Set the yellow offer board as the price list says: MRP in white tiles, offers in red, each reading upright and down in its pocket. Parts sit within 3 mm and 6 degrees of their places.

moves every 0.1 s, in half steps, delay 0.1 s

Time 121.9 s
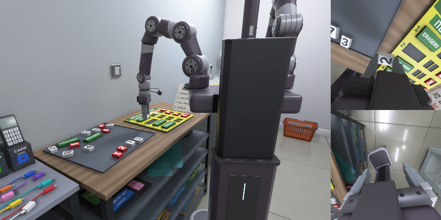C518 R646561524500600500595500470094e636446486 L469593519500600499533501594042e491472505

L508494596503588500500
L508498596502586499500
L508500596502586499500
L508502596503588500500
L508506596503588500500
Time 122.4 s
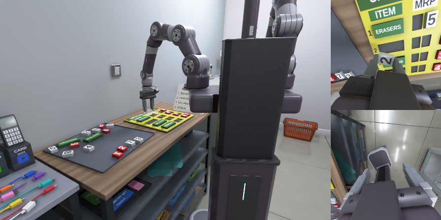C518 R646561524500600500595500470094e636446486 L471593545500600499592500540042e495476519

L508512596503586500500
L508516593503586500500
L509526590503588500500
L508536583501584502500
L505542561501566502500
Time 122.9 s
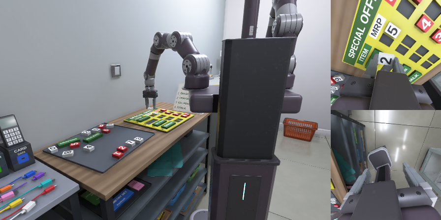C518 R646561524500600500595500470094e636446486 L472600569500600499592499461042e498490533

L503544537503546500500
L503530516503524500500
L503514503
hold
L502500499
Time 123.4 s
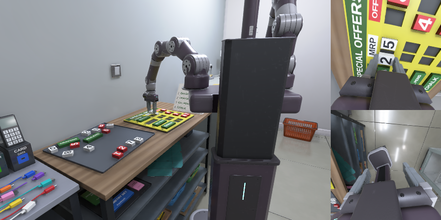C518 R646561524500600500595500470094e635446486 L472607575500600500582500443042e497497537

hold
L502498499
hold
hold
L502496496
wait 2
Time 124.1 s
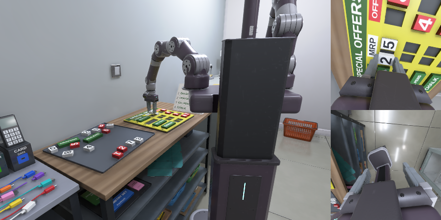C518 R646561524500600500595500470094e636446486 L472607575500600500582500443042e497497537

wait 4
L503498497
L503502497
L504508499
L504510499
L503508497
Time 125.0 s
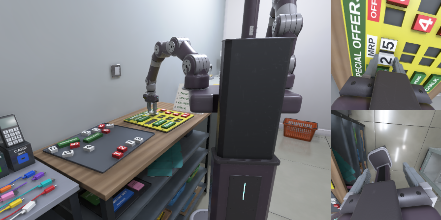C518 R646561524500600500595500470094e636446486 L473609575500600499582500443042e497499537

L500508497
L500508497
L502508499
L502510499
L502510499
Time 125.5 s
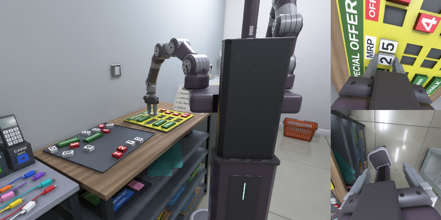C518 R646561524500600500595500470094e636446486 L473612574500600499582500443042e497501538

L502508499
L502508499
L502498499
hold
hold
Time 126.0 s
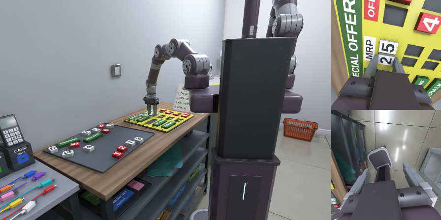C518 R646561524500600500595500470094e636446486 L473613575500600500582500443042e497502538

hold
hold
hold
L500498497500500500511
hold
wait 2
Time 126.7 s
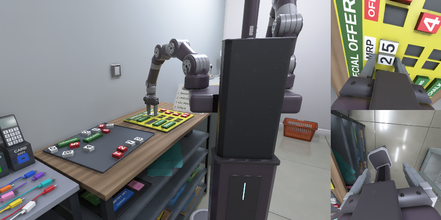C518 R646561524500600500595500470094e636446486 L473613574500600499582500443053e497502538

hold
hold
L502472496
L501448492502500499500
L497436466
L494436434500498500500
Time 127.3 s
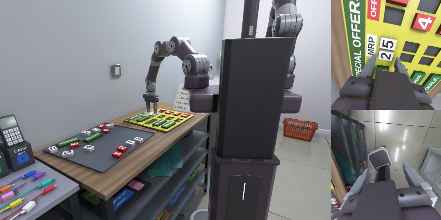C518 R646561525500600500595500470094e636446486 L472604571500600500582500443053e497493534

L490446408
L489460391500498500500
L489472386500496500500
L488478384
L488484384497498500500
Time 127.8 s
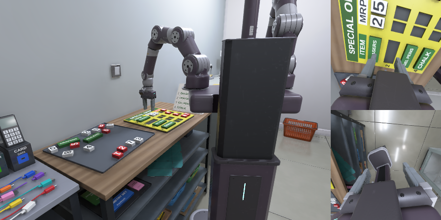C518 R646561524500600500595500470094e636446486 L469594544500600502584501445053e494477518

L488488381497498500500
L488492381497498500500
L488494381497496500500
L488498381
L488500381
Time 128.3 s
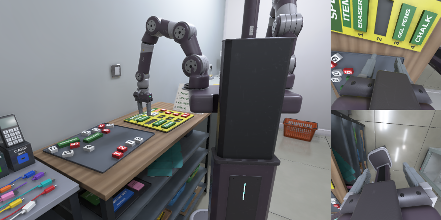C518 R646561524500600500595500470094e636446486 L466592512501600501585500447053e489471500

L489504383498498501500
L489510383498496501500
L488518384
L489528391497498500500
L492540417
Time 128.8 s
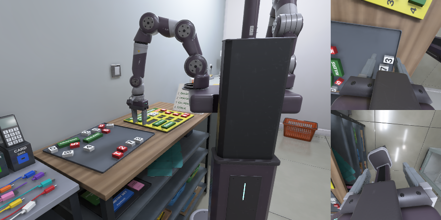C518 R646561524500600500595500470094e636446486 L463597481501600501586500449053e483473480

L496544449
L499532474
L501514492
L503504497498498501500
hold
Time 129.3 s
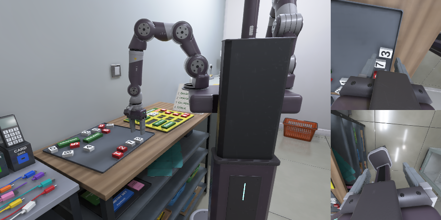C518 R646561524500600500595500470094e636446486 L462604474500600500586500450053e479479475

hold
hold
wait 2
L501498502
L500500503
L501500502
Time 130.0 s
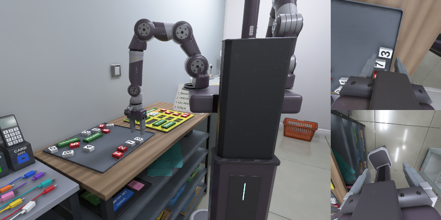C518 R646561524500600500595500470094e636446486 L462604475500600500587500450053e478479475

hold
hold
L501518502
L501538502
L500542500
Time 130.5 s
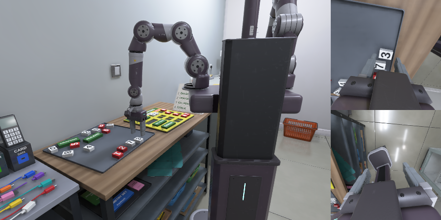C518 R646561524500600500595500470094e636446486 L462608475500600500587500450053e476483475

L502536499
L503522500
L503510500
hold
hold
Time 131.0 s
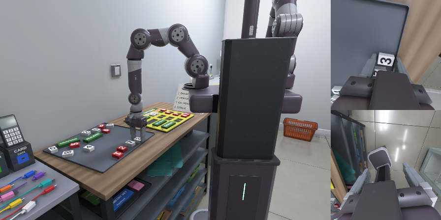C518 R646561524500600500595500470094e636446486 L462614475500600500587500450053e474488475

hold
L503498500500502500478
hold
hold
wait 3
L500472500
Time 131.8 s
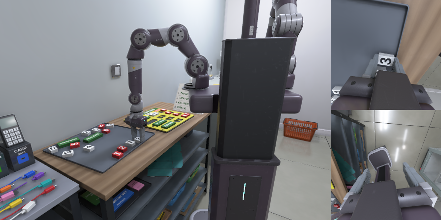C518 R646561524500600500595500470094e636446486 L462614475500600500586500449042e474488475

L504446505500500503500e529454504
L516430525e545440522
L530426553500502500500
L542440580500504497500
L551458596500506497500
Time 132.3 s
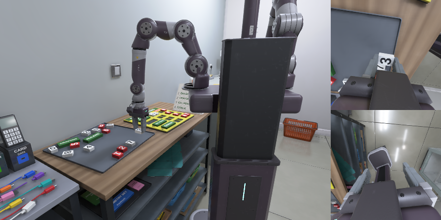C518 R646561524500600501595500470094e636446486 L466599483499600500586501448042e485473483

L553472605502506499500
L555482608502506499500
L558488608502506499500
L560492610502506499500
L560498610
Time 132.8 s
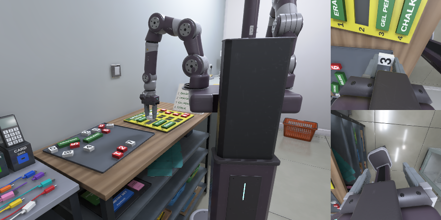C518 R646561524500600500595500470094e636446486 L480593511499600499583500444042e498469504

L558504608503504497500
L558508608
L557514607
L556526605
L553538596
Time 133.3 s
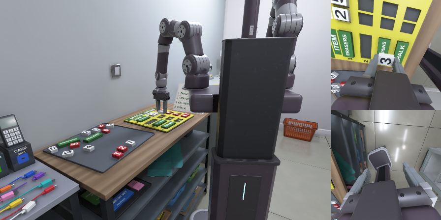C518 R646561524500600500595500470094e636446486 L495596540499600499581500442042e509474523

L540548571502498499500
L525550542
L511536519
L504516505
L502504499
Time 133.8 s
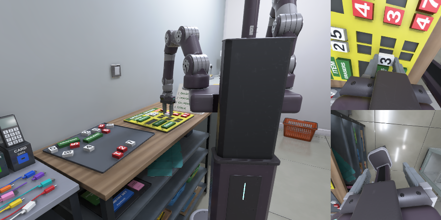C518 R646561525500600500595500470094e636446486 L502607554500600499582500443042e512484532

hold
hold
hold
hold
hold
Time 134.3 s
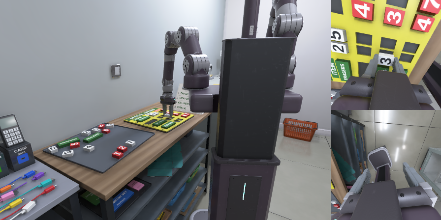C518 R646561524500600500595500470094e636446486 L502607555500600500582500443042e512485532

hold
hold
hold
L502498496
hold
L500498497
hold
L500498497
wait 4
L502500499
L501504502
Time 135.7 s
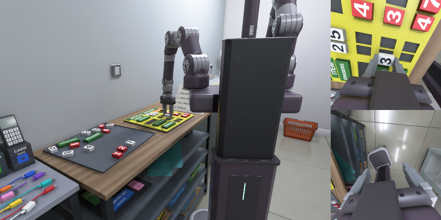C518 R646561524500600500595500470094e636446486 L502607554500600500582500443042e512485532

L501506502
L500508500
L502510499
L500510497
L500508497
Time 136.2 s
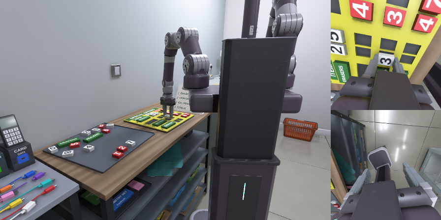C518 R646561524500600500595500470094e636446486 L502610555500600499582500443042e512487533

L500508497
L502510499
L502510499
L500508497
L500508497
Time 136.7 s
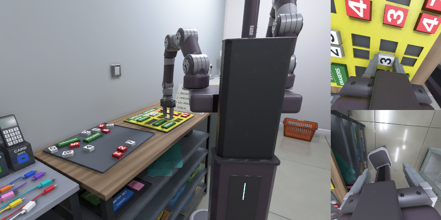C518 R646561524500600500595500470094e636446486 L502613555500600499582500443042e512490534

L500508497
L500498497
hold
hold
hold
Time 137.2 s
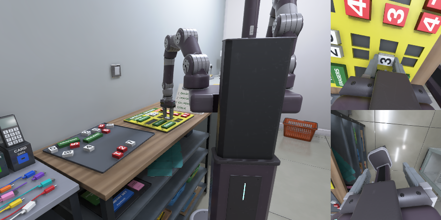C518 R646561524500600500595500470094e636446486 L502613555500600499582500443042e512490534

hold
hold
L502498499500500500511
hold
hold
hold
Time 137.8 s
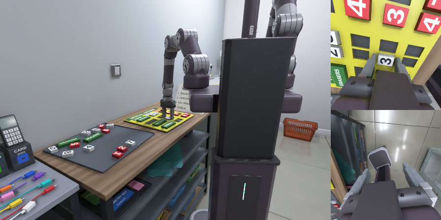C518 R646561524500600500595500470094e636446486 L502613555500600499582500443053e512490534

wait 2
L499474496503500500500
L497448490
L483438465502498499500
L467440434500496500500
L456452411500496500500
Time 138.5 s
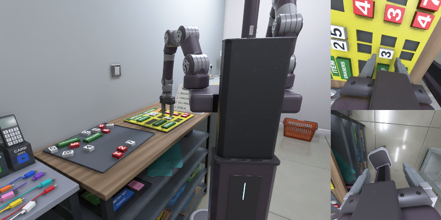C518 R646561524500600500595500470094e636446486 L500603549500600501583501444053e510478526

L451464400500496500500
L449476394497496500500
L446480394497494500500
L446484391498492501500
L446488391498492501500
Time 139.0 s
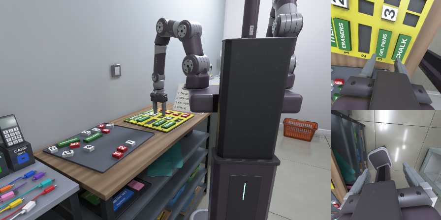C518 R646561524500600500595500470094e636446486 L486595522500600501585500447053e499470507

L446492391498494501500
L446492388498494501500
L446494388497492500500
L446496391496492501500
L446498391497494503500
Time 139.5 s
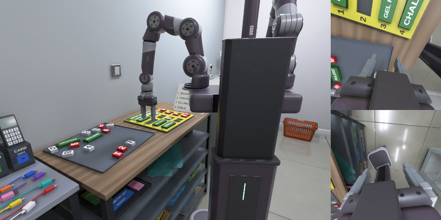C518 R646561524500600500595500470094e636446486 L472593493501600502588500453053e490469485

L448500390498494501500
L448502390497494500500
L446504391496494501500
L446506391
L446510391498496501500
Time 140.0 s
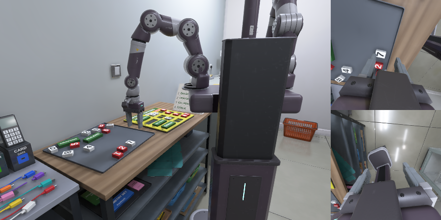C518 R646561524500600500595500470094e636446486 L457593464500600501591500458053e484473466

L447518392498496501500
L453528398
L464536421497498503500
L474540448
L488530476
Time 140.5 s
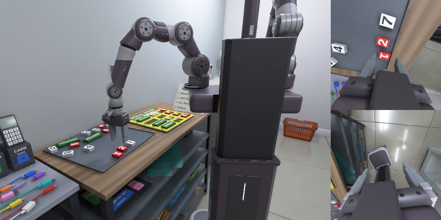C518 R646561524500600500595500470094e636446486 L445601439500600502592501460053e477484451

L498514491498498501500
L502504499
hold
hold
hold
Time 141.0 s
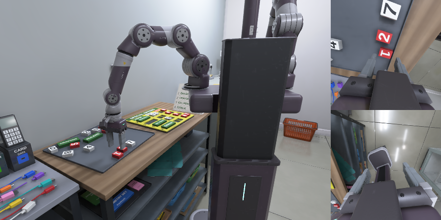C518 R646561524500600500595500470094e636446486 L444604437499600501592501461053e476487450

hold
hold
L503498503
hold
L503498503
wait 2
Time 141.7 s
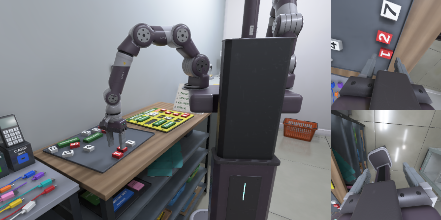C518 R646561524500600500595500470094e636446486 L444604437499600501592501461053e476486451

L501510502500512500500
L500520503500522500500
L501522502
L501522502500504500500
L503526500
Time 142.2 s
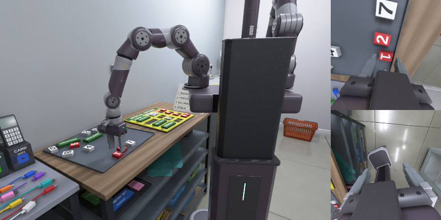C518 R646561524500600500595500470094e636446486 L444609438500600501588500452053e475491450

L503528500498500501500
L503520500
L501510502
hold
hold
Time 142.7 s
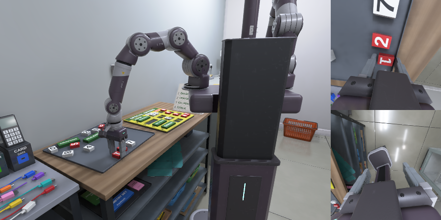C518 R646561524500600500595500470094e636446486 L444614438500600501588501452053e473495450

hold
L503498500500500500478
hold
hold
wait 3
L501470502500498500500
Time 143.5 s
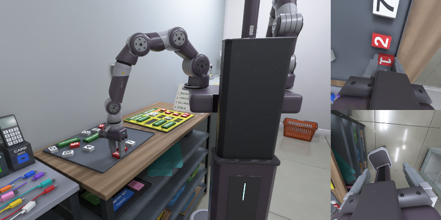C518 R646561524500600500595500470094e636446486 L444614438500600501588501452042e473495450

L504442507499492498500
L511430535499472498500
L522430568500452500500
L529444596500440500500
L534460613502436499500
